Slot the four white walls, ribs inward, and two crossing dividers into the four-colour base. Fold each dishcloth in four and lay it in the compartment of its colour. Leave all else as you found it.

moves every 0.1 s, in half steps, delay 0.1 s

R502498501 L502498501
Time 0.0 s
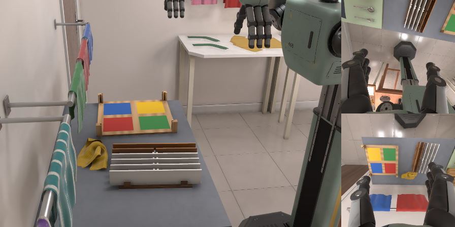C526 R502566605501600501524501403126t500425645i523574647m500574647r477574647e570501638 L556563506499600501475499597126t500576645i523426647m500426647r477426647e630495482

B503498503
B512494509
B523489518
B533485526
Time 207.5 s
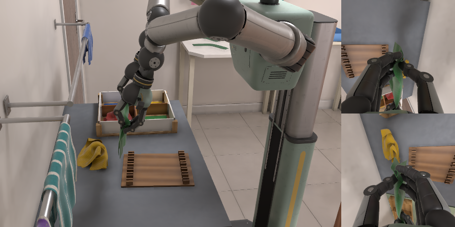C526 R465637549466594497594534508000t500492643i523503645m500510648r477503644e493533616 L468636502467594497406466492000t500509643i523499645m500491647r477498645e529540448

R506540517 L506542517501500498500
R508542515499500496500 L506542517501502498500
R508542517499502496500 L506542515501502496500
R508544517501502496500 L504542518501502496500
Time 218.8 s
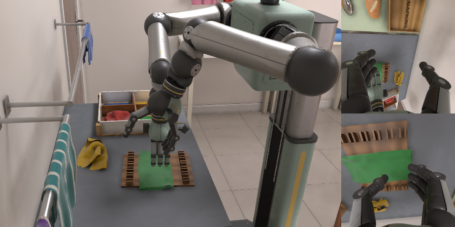C526 R495676517500600500507500400044t500468645i523530646m500530647r477530646e491576585 L487624460458591493410458486099t500559646i523443647m500442647r477442647e571558419

R500498500498502500500 Le502494500
hold
hold
R503498503500500500500
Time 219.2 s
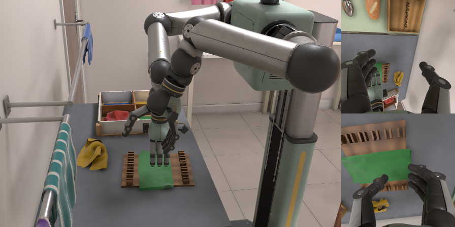C526 R495676517500600500505500400044t500468645i523530646m500530647r477530646e491576585 L487623460458591493410458486099t500559646i523443647m500442647r477442647e572557419

hold
L501498504
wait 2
R500504502 L503498503
R499512502
R499518502
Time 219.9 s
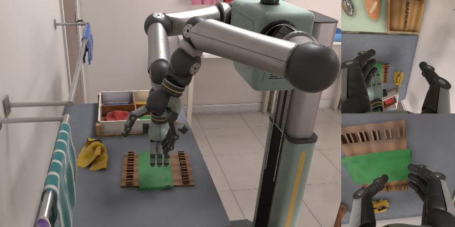C526 R495677517500600500505500400044t500468645i523530646m500530647r477530646e491577585 L487623460458591493410458486099t500559646i523443647m500442647r477442647e571557419

R499524502
R497530503500498500500
R497534503
R497538503
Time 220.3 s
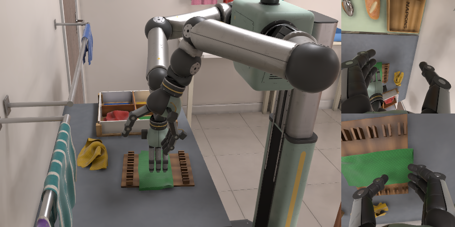C526 R494683517500600500506500400044t500468645i523530646m500530647r477530646e491580584 L487623460458591493410458486099t500559646i523443647m500442647r477442647e571557419

R497538503
R497532503
R497526503500498500500
R499520504
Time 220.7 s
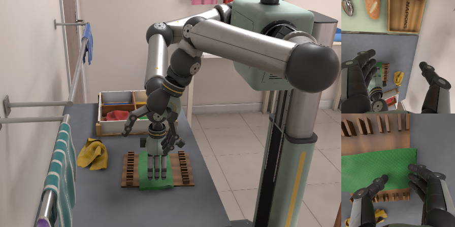C526 R493691517500600500507500400044t500468645i523530646m500530647r477530646e493585583 L487623460458591493410458486099t500559646i523443647m500442647r477442647e571557419

R501512504
R500506502
hold
hold
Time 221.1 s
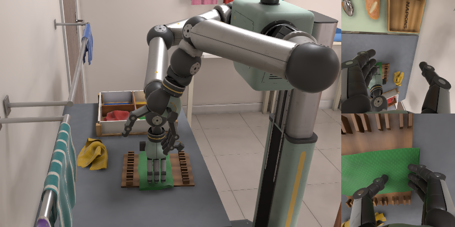C526 R492694517500600501507500400044t500468645i523530646m500530647r477530646e493587582 L487623460458591493410458486099t500559646i523443647m500442647r477442647e571557419

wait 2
R503500503
R501502504
R500504502
R502504501
R502504501
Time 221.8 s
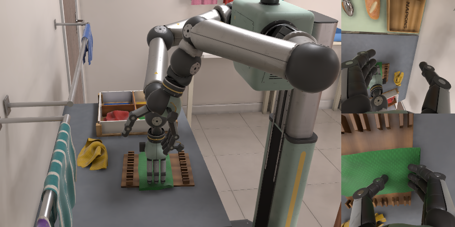C526 R492695517500600500507500400044t500468645i523530646m500530647r477530646e493588582 L487623460458591493410458486099t500559646i523443647m500442647r477442647e571557419

R502504501
R503502503
R503504503
hold
R503502503i500501501
hold
Rt500501500r500501501
Rm500501501
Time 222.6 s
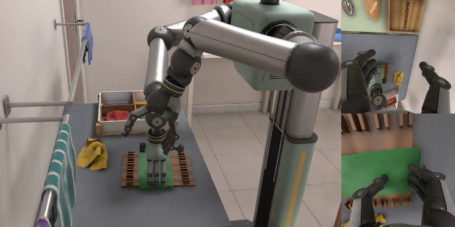C526 R492695517500600500507500400044t500468645i523530647m500530646r477530647e493588582 L487623460458591493410458486099t500559646i523443647m500442647r477442647e571557419

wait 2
Rr500501500
R502504501502500501500
R502504501504500501500
Rr500502500
